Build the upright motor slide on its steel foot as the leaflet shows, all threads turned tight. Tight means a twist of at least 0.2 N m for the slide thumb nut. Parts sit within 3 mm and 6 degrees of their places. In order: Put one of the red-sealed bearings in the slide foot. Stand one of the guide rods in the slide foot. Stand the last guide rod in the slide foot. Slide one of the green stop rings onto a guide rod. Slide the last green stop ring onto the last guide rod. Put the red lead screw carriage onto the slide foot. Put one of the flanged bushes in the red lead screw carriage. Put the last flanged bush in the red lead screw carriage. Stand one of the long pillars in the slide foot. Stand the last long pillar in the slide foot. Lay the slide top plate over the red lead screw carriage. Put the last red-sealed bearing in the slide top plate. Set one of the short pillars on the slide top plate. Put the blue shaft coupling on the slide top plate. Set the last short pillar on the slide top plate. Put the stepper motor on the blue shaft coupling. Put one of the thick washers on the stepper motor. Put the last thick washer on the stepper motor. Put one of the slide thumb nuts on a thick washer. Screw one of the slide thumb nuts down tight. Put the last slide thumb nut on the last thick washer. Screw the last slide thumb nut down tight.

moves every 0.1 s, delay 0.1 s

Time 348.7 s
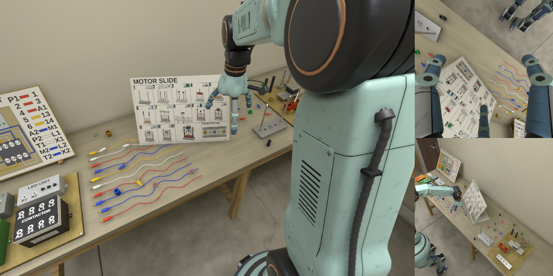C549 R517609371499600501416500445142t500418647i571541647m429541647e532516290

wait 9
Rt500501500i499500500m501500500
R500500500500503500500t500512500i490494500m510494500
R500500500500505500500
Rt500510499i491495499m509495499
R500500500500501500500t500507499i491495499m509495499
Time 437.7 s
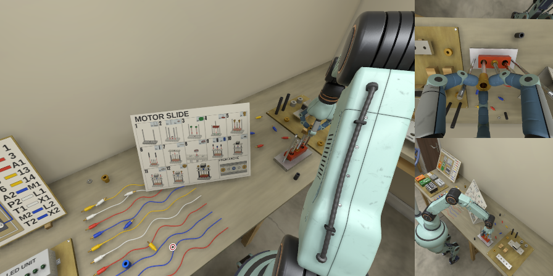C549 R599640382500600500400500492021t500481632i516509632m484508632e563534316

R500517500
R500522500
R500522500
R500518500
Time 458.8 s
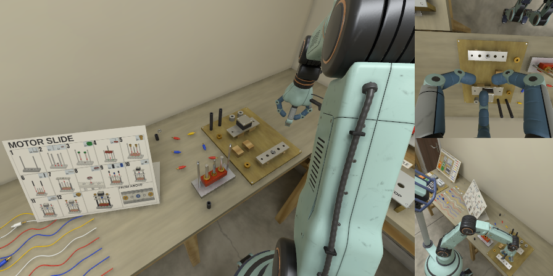C549 R572624380500600500400500490031t500476633i520512632m479512633e547524305

hold
B502496500
B505490500
B508483500
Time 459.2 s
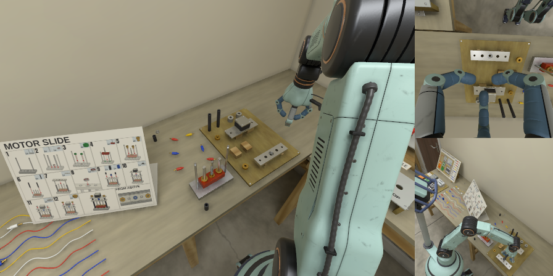C548 R573624380500600500400500490031t500476633i520512632m479512633e549524306

B509481500
B507486500
hold
hold
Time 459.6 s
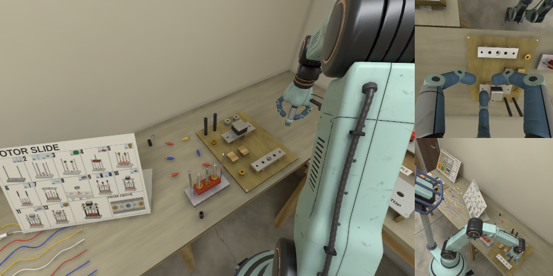C549 R572625380500600500400500490031t500476633i520512632m479512633e548524304

hold
hold
hold
hold
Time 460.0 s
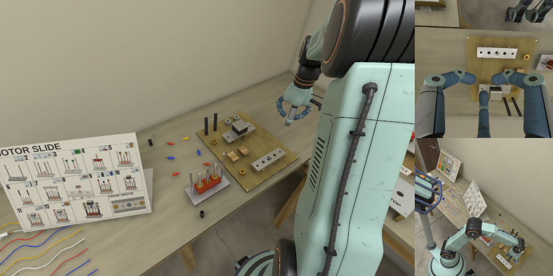C549 R573624380500600500400500490031t500476633i520512632m479512633e548524306

hold
R493492504t500501499m501500499
R485487509500499500500t500504498i495498498m505497497
R471495517500498500500t500503500i498499500m502499500
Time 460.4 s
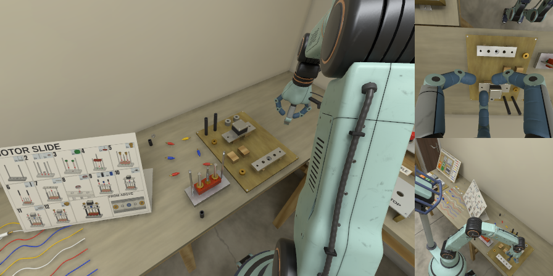C549 R570622381500600500400500490031t500477632i520512632m480512632e548524306

R461507523500498500500t500504499i495497498m505497498
R456512527500498500500t500498501i501500501m499501501
R455513527500497500500t500503499i495497498m505497498
R455513526500497501500t500499501i501501502m498501502
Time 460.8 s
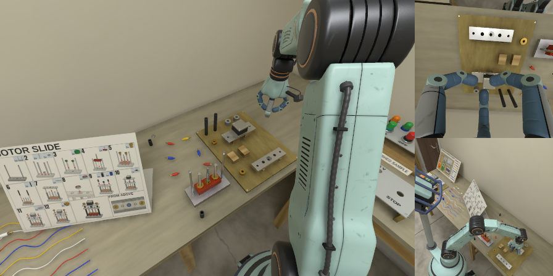C549 R553624391501600500401501487024t500479632i517510631m483510631e543527311

R455513526501497501500
R456513527501497500500
R455513527501497500500
R455513527i501500500
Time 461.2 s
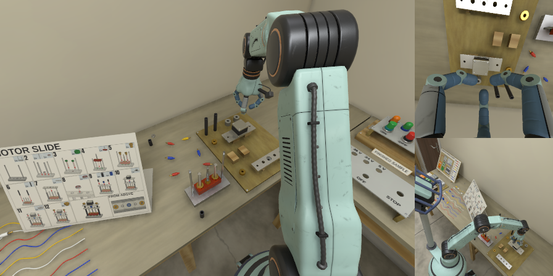C549 R534630403501600500402501482025t500479632i517510633m482510633e536535320

R456512526500498501500
R456514526500497501500
R459516524501497501500
R471521517
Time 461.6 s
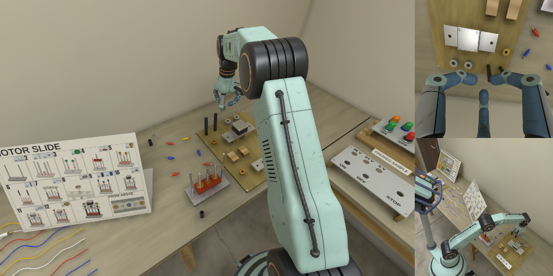C549 R514636414500600499402500478026t500479633i518510633m482510633e528548330

R485523509
R495515504
R499506501
R500501500500499500500
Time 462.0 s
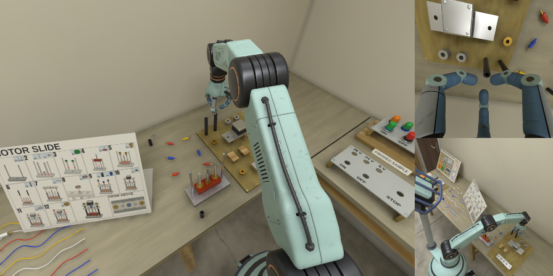C549 R508643417500600500403500478026t500479633i518510633m482510633e524558335

hold
R500500500500500500500
hold
R500501499
R499506498
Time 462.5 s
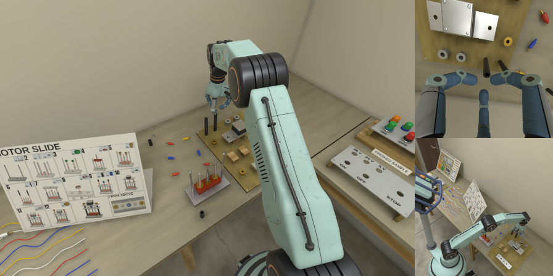C549 R508644417500600500403500477026t500479633i518510633m482510633e524558335

R497512496
R497517497
R499517498
R500514499
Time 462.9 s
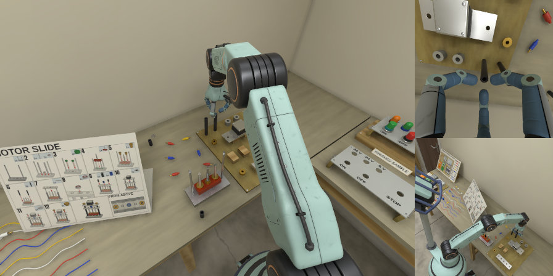C549 R507648416500600500403500477026t500479633i518510633m482510633e523558336

R500509500
R500505500
hold
hold
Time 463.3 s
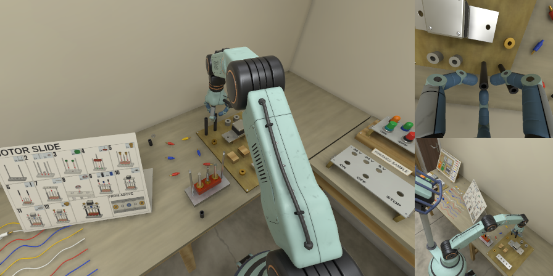C549 R507653416500600500403500477026t500479633i518510633m482510633e523560336

hold
Rt500505500i495498500m505497500
hold
Rt500505500i495497500m505497500
Rt500504500i496497500m505497500
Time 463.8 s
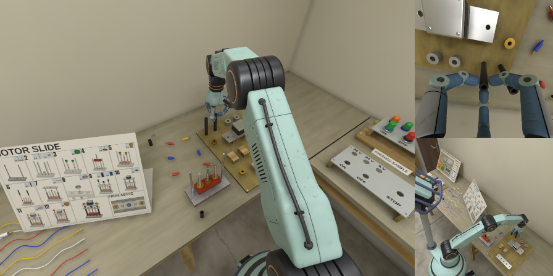C549 R507653416500600500403500477017t500483633i514509633m486508633e523560336

Rt500504500i496497500m505497500
Rt500499500i499500500m505497500
Rt500501498i496498497m504498497
Rt500505496i492495493m507496493
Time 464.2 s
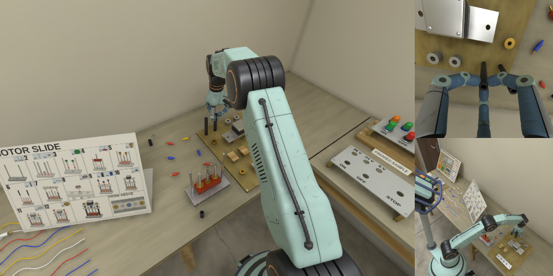C549 R507653416500600500403500477012t500484633i512507634m489506634e523560336

Rt500507495i491494492m508495492
Rt500507496i492495494m507496494
R500497500
R500491500i492494494
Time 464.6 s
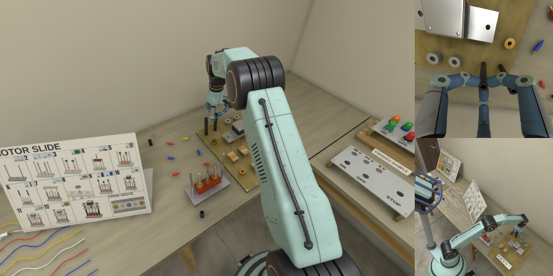C549 R507653416500600500403500477010t500485632i511507632m490506632e523560336

R500482499m507495494
R500473497t500507496i491494494m508495494
R501465490
R502462480
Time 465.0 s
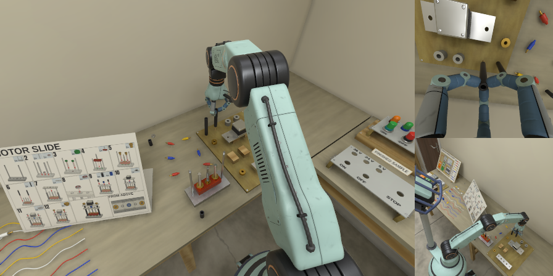C549 R507644415500600500403500477010t500485632i511507632m490506632e523556334

R502463469i491493493
R502469462
R503473458
R503475457
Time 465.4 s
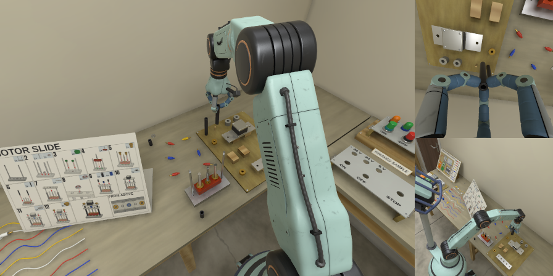C549 R508629401500600501403500477010t500485632i511507632m490506632e525540322

R503474456
R503474456
R503474457
R503475458
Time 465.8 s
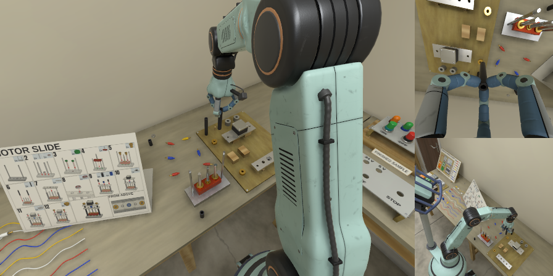C549 R509618382500600501403500477010t500485632i511507632m490506632e527525305

R503475457
R503474457
R503475457
R503475458
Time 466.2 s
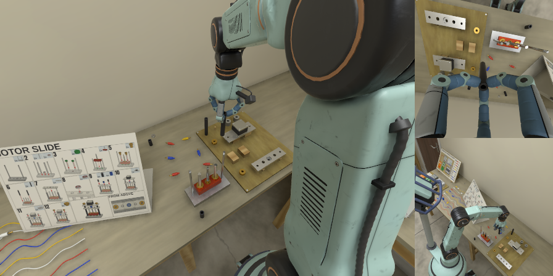C549 R511607363500600501403500477010t500485632i511507632m490506632e531515286

R502482464i491492493m507494494
R501494473
R501502485
R500503494
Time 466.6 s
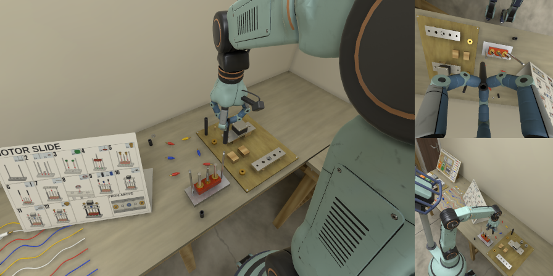C549 R512601349500600500403500477010t500485632i511507632m490505632e535511271

R500501499
hold
hold
R499508498498500500500
R498515497497500500500
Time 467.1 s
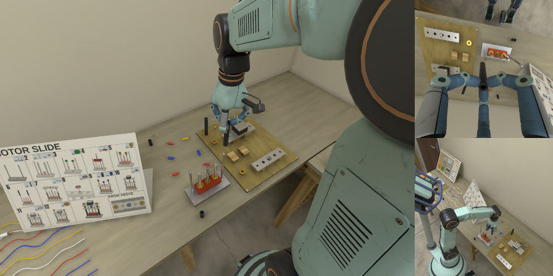C549 R512602348500600500403500477010t500485632i511506632m490505632e535510270

R498516498
R499513499499500500500
R500509499
R500507499
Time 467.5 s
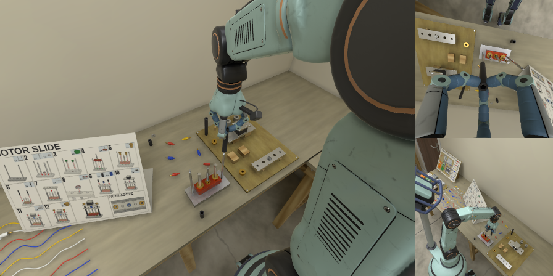C549 R511608347500600497403499477010t500485632i511506632m490505632e534511273

R500504500t500508495i492491492
hold
R500500500
hold
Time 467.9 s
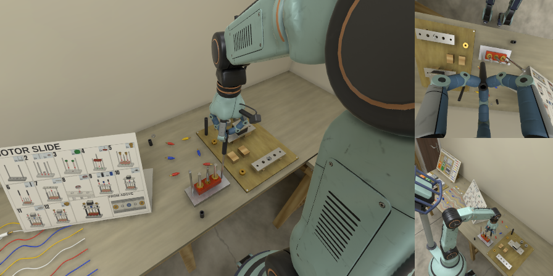C549 R511610347500600497403499477010t500485632i511506632m490505632e534511273

R500502500
R500511500
R500521500
R500527500
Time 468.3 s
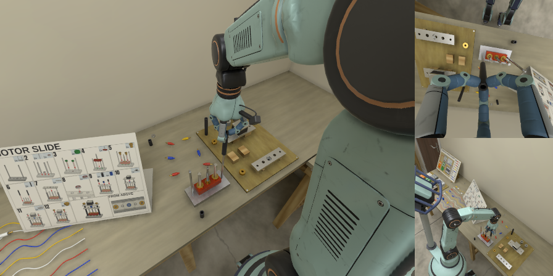C549 R511612347500600496403499477010t500485632i511506632m490505632e533511275

R500529500
R500528500
R500528500m506494495
R500528499
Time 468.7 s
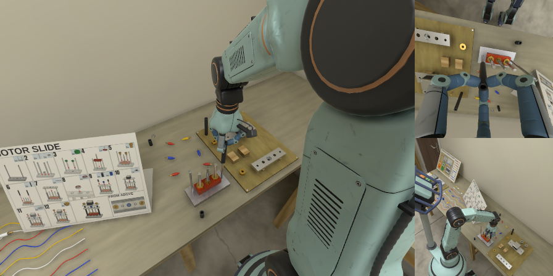C549 R511624347500600496403499477010t500485632i511506632m490505632e531513280

R500529499
R500529500500500501500
R500528500
R500528500
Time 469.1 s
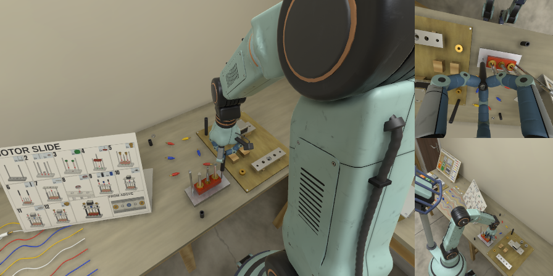C549 R511637347500600496403499477010t500485632i511506632m490505632e529516288

R500528500
R500523500
R500517499
R500510499
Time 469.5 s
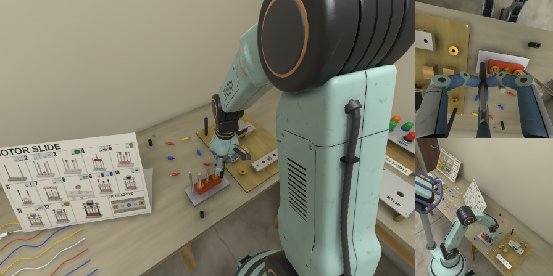C549 R511649347499600496403499477010t500485632i511506632m490505632e527520296

hold
hold
Rt500506496i494494495m505496497
Rt500502499i498498498m502499499
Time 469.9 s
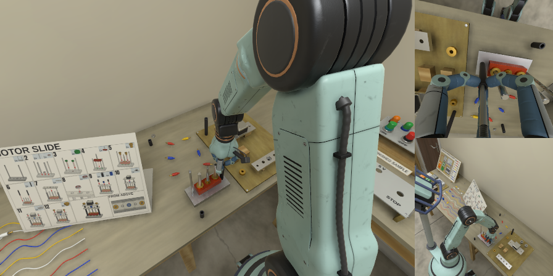C549 R511651347499600497403499477010t500485632i511506632m489505632e526521297

Rt500499500i501500500m499501500
Rt500497500i503502500m497502500
Rt500495500i504502500m495502500
Rt500494500i506504500m492505500
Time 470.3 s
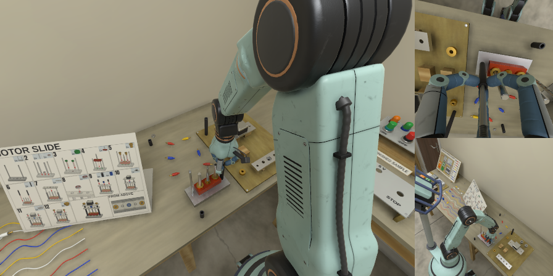C549 R511651347499600496403499477015t500483632i513507632m488506632e526521297

Rt500497500m494504500
Rm497503500
R500499500
R500493500t500501501
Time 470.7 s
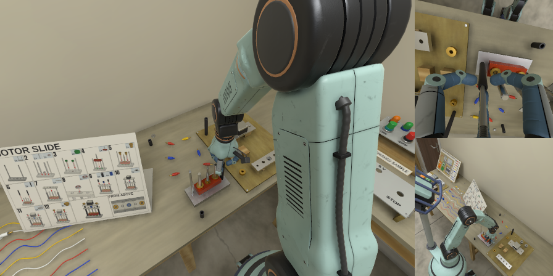C549 R511651347499600496403498477026t500479632i518510632m482510632e526521297

R500486500
R500475501
R500464502
R499457507500501500500
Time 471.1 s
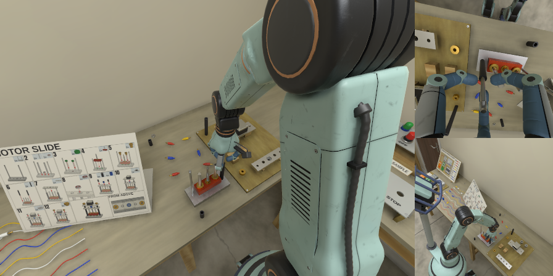C549 R511643347499600497403498477026t500479633i519510632m482511632e528518293

R496457515500502499500
R492472531500505499500
R489491545500507500500
R488505552501508500500
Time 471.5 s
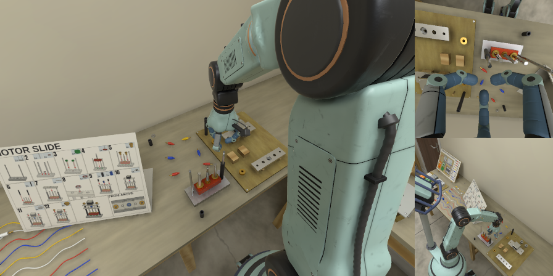C548 R509628357500600497402499483026t500479633i519510632m482511632e529516289

R488509552501508499500
R488510551501508500500
R488511551502509500500
R488511552502509500500
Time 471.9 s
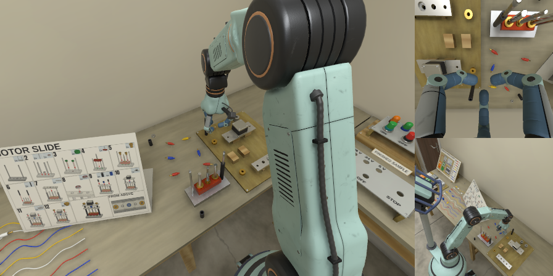C549 R504632379500600497400500495026t500479633i519510632m482511632e525526306

R488510552502508500500
R488511551502508500500
R489514548502508500500
R492520534502505500500
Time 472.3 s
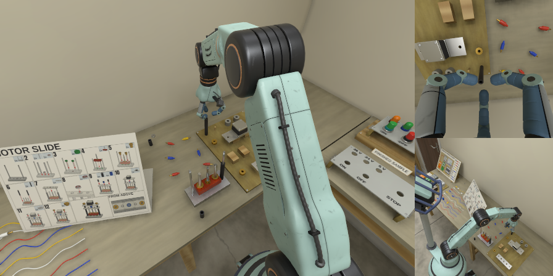C549 R498636401500600499400500507026t500479633i519510632m482511632e521541322

R496523519501503500500
R498516508
hold
R500501500
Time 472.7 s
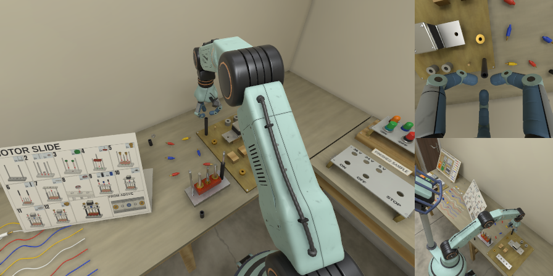C549 R496643409500600499401500512026t500479633i519510632m482511632e519552330

hold
hold
hold
R499507499
R499514499
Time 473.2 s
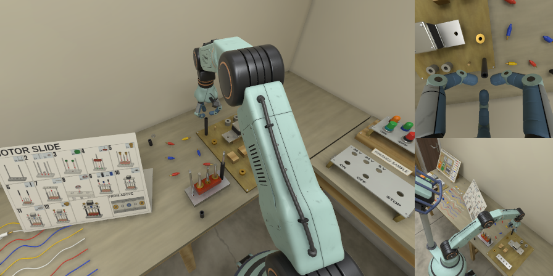C549 R496644409500600500401500511026t500479633i519510632m482511632e519552330

R499517500
R499516500
R500514499
R500510500
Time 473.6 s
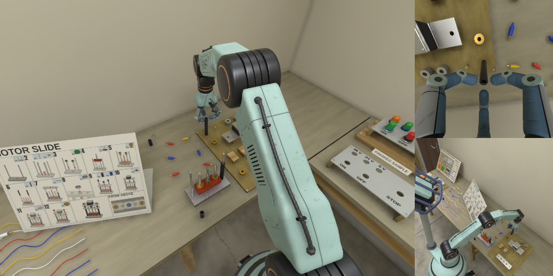C549 R496650409500600500401500511026t500479633i519510632m482511632e518555332

hold
R500501500
hold
hold
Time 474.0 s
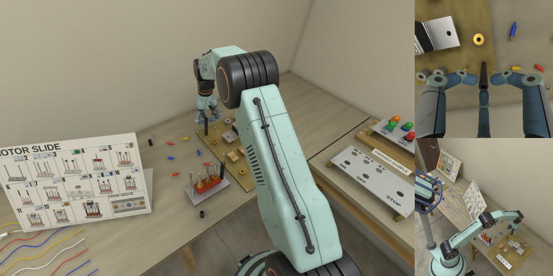C549 R496653409500600500401500511026t500479633i519510632m482511632e518556332

Rt500505500i496498501m504498501
hold
Rt500505499i496498500m504498500
Rt500504500i495497500m505497500
Rt500504500i495497500m505497500
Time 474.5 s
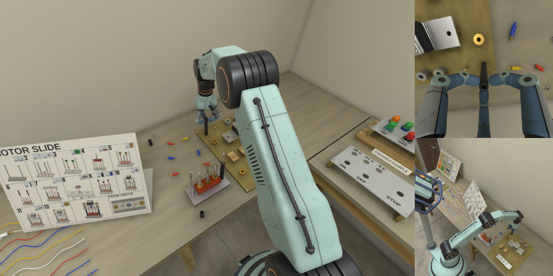C549 R496653409500600500401500511018t500484633i515509633m485509633e518556332

Rt500504500i495497500
Rt500500499i498499498m502499498
Rt500503497i494496495m506496495
Rt500506495i490494492m510494492
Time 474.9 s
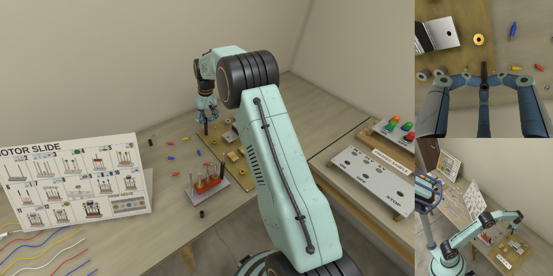C549 R496653409500600500401500511012t500486633i513507633m488507633e518555332

Rt500507495i489494492m510494492
R500499500m510495493
R500494500
R500487500
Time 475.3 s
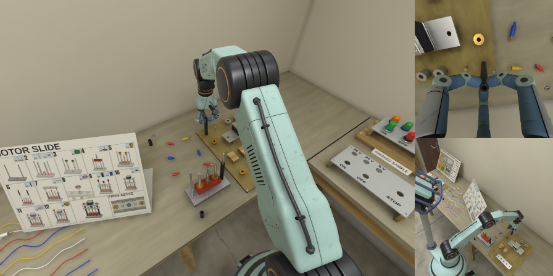C549 R496653409500600500401500511010t500487632i512506632m489506632e518555332

R500477498
R499469494
R497464484
R496464473
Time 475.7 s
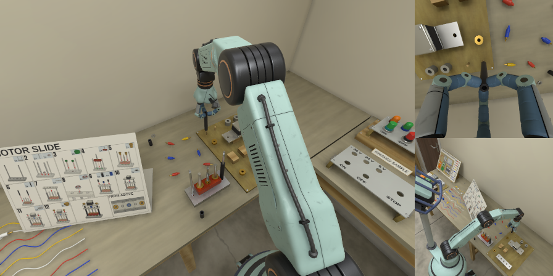C549 R496642407500600500401500511010t500487632i512506632m489506632e518551329

R494468463
R493474458
R493477456
R493478456
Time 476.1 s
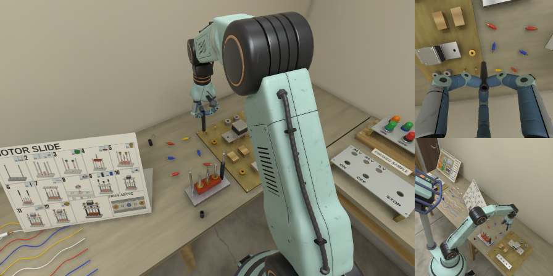C549 R493629390500600500401500511010t500487632i512506632m489506632e519535316

R493478456
R493478456
R493478456
R493478456
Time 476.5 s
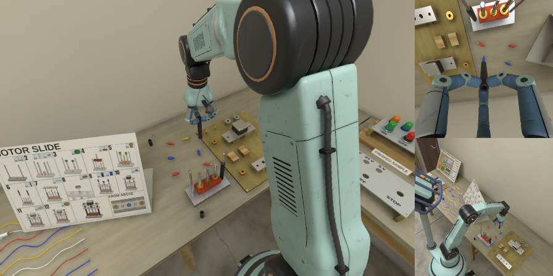C549 R490619371500600500401500511010t500487632i512506632m489506632e522523300

R493478456
R493478456
R493478456
R493478456
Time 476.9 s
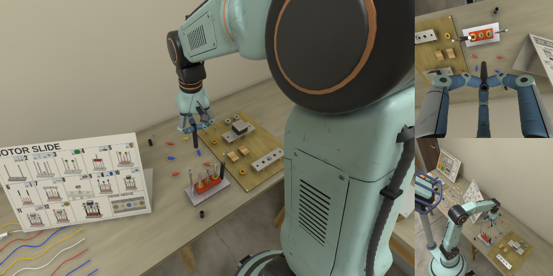C549 R487609352500600501401500511010t500487632i512506632m489506632e526515283

R492478457
R493480459
R495491469
R496501479
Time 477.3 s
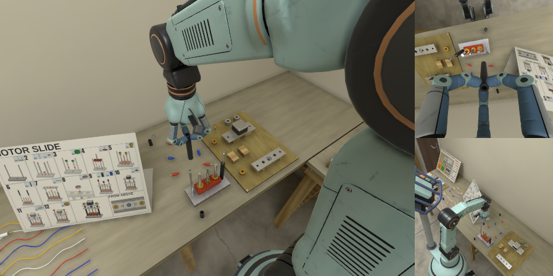C549 R485601333500600500401500511010t500487632i512506632m489506632e534510269

R498504490
R499502497
hold
hold
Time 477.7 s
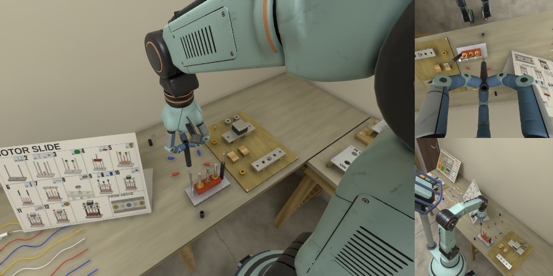C549 R484602329500600500401500511010t500487632i512506632m489506632e536510266

hold
R501507500501500501500
R502515499i490494493m510496494
R502515499
R501512499
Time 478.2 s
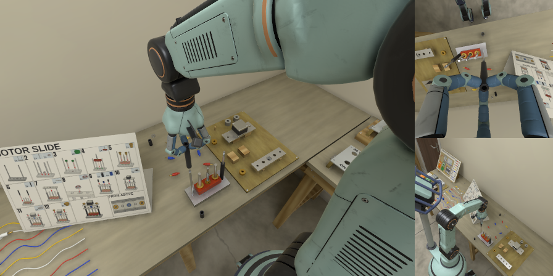C549 R484605329499600500401499512010t500487632i512506632m489506632e535510266

R500510499
R500508500
hold
R500501500
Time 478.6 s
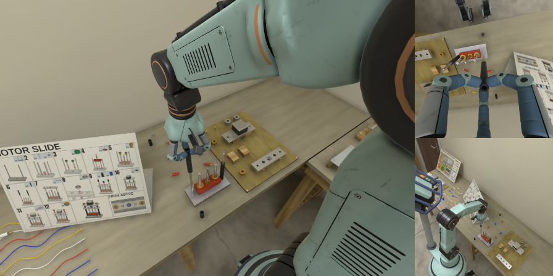C549 R485610329499600500401499512010t500487632i512506632m489506632e535510267

hold
hold
R500511500
R500522500
R500528500
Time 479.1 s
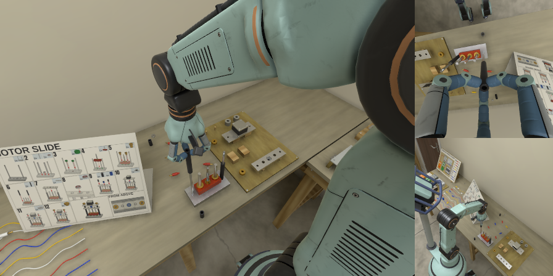C549 R484612329499600501401499512010t500487632i512506632m489506632e534510268

R500528500
R500529500
R500529500
R500528500
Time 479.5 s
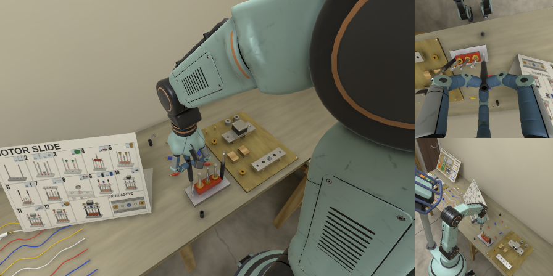C549 R484624329499600500401499512010t500487632i512506632m489506632e530512274

R501528499500500501500
R500528500
R500528500
R500529500
